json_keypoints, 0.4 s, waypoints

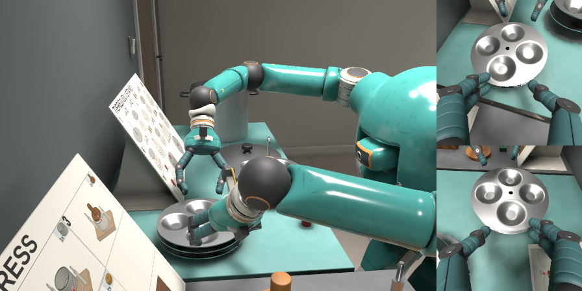R 600 -5 946, 15 66 -74, 99 -12 9, 64, tips 0 -41 146, 12 40 147, -12 40 147. L 604 191 950, 14 -65 -75, -99 -7 -12, 63, tips 0 41 145, 12 -39 147, -12 -40 147. Base. Camera 726 766 1356, -20 -91 -36, -98 22 -2
{"right": {"points": [582.2, -84.2, 1034.9, 558.5, -0.2, 942.4, 641.6, -10.5, 949.9], "thumb": [0.0, -40.9, 145.8], "index": [11.5, 40.4, 146.7], "middle": [-11.5, 40.1, 146.6]}, "left": {"points": [587.3, 268.2, 1040.6, 562.5, 187.7, 945.6, 645.0, 193.8, 955.4], "thumb": [0.0, 40.7, 145.5], "index": [11.5, -39.5, 146.7], "middle": [-11.5, -39.8, 146.6]}, "base": [0.0, 0.0, 0.000]}

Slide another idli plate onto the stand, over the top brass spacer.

{"right": {"points": [582.0, -79.1, 1015.7, 558.6, 5.0, 923.3, 641.2, -5.3, 930.9], "thumb": [0.0, -40.7, 145.8], "index": [11.5, 40.1, 146.7], "middle": [-11.5, 39.8, 146.6]}, "left": {"points": [586.3, 263.8, 1020.5, 561.2, 183.2, 925.4, 644.3, 189.3, 935.3], "thumb": [0.0, 40.6, 145.3], "index": [11.5, -39.6, 146.8], "middle": [-11.5, -40.4, 146.5]}, "base": [0.1, -0.1, 0.000]}
